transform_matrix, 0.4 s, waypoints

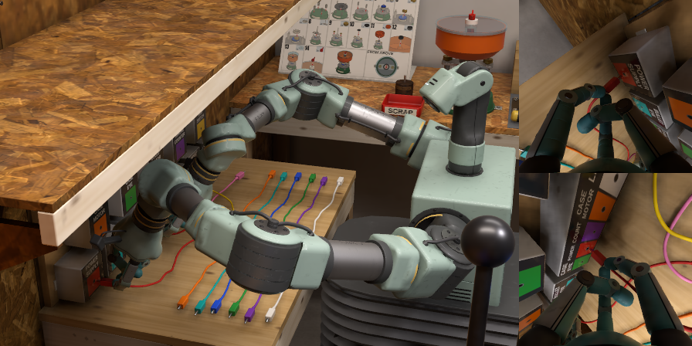R 609 95 41, 55 12 -83, -84 7 -54, 13, tips 0 28 101, 7 2 145, -7 2 143. L 607 308 49, 48 -1 -88, 88 -2 48, 14, tips 0 -28 101, 7 -4 143, -7 -3 143. Base. Camera -33 1433 846, 28 -86 -42, -95 -30 -1
right matrix: 0.007 -0.838 0.546 0.609 -0.990 0.071 0.121 0.095 -0.140 -0.541 -0.829 0.041; gripper: 0.013; thumb: 0.000 0.028 0.101; index: 0.007 0.002 0.145; middle: -0.007 0.002 0.143
left matrix: 0.023 0.878 0.477 0.607 1.000 -0.018 -0.015 0.308 -0.004 0.477 -0.879 0.049; gripper: 0.014; thumb: 0.000 -0.028 0.101; index: 0.007 -0.004 0.143; middle: -0.007 -0.003 0.143
base: 0.000 0.000 0.000

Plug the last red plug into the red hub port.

right matrix: 0.038 -0.833 0.551 0.617 -0.989 0.048 0.141 0.101 -0.144 -0.551 -0.822 0.036; gripper: 0.000; index: -0.001 0.002 0.141; middle: 0.002 0.000 0.138
left matrix: 0.056 0.870 0.489 0.616 0.998 -0.044 -0.035 0.303 -0.009 0.491 -0.871 0.041; gripper: 0.000; thumb: 0.000 -0.028 0.100; index: 0.001 -0.005 0.141; middle: 0.001 -0.002 0.139
